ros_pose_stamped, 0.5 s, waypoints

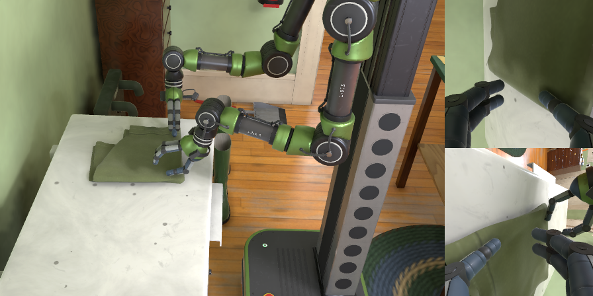R 518 -58 904, -6 80 -59, -5 59 81, 42, tips 0 -34 147, 12 25 146, -12 25 146. L 536 136 908, 81 2 -59, -59 -1 -81, 47, tips 0 36 146, 12 -28 147, -12 -28 147. Base. Camera 393 1362 1929, -2 -79 -61, -100 0 4
right_pose: {position: {x: 0.5177, y: -0.0575, z: 0.9038}, orientation: {x: 0.035, y: -0.891, z: -0.452, w: 0.019}}
right_gripper: {position: 0.0420}
right_thumb: {thumb_x: 0.0000, thumb_y: -0.0337, thumb_z: 0.1465}
right_index: {index_x: 0.0115, index_y: 0.0255, index_z: 0.1464}
right_middle: {middle_x: -0.0115, middle_y: 0.0253, middle_z: 0.1462}
left_pose: {position: {x: 0.5356, y: 0.1357, z: 0.9080}, orientation: {x: -0.638, y: 0.624, z: -0.315, w: 0.324}}
left_gripper: {position: 0.0467}
left_thumb: {thumb_x: 0.0000, thumb_y: 0.0360, thumb_z: 0.1464}
left_index: {index_x: 0.0115, index_y: -0.0279, index_z: 0.1466}
left_middle: {middle_x: -0.0115, middle_y: -0.0277, middle_z: 0.1469}
base: {forward: 0.0000, left: 0.0000, turn_left: 0.000}

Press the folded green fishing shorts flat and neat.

right_pose: {position: {x: 0.5197, y: -0.0669, z: 0.9293}, orientation: {x: 0.031, y: -0.899, z: -0.436, w: 0.016}}
right_gripper: {position: 0.0349}
right_thumb: {thumb_x: 0.0000, thumb_y: -0.0260, thumb_z: 0.1454}
right_index: {index_x: 0.0115, index_y: 0.0256, index_z: 0.1464}
right_middle: {middle_x: -0.0115, middle_y: 0.0254, middle_z: 0.1462}
left_pose: {position: {x: 0.5227, y: 0.1344, z: 0.9239}, orientation: {x: -0.645, y: 0.626, z: -0.305, w: 0.316}}
left_gripper: {position: 0.0401}
left_thumb: {thumb_x: 0.0000, thumb_y: 0.0292, thumb_z: 0.1454}
left_index: {index_x: 0.0115, index_y: -0.0282, index_z: 0.1465}
left_middle: {middle_x: -0.0115, middle_y: -0.0276, middle_z: 0.1468}
base: {forward: -0.0001, left: -0.0002, turn_left: 0.000}
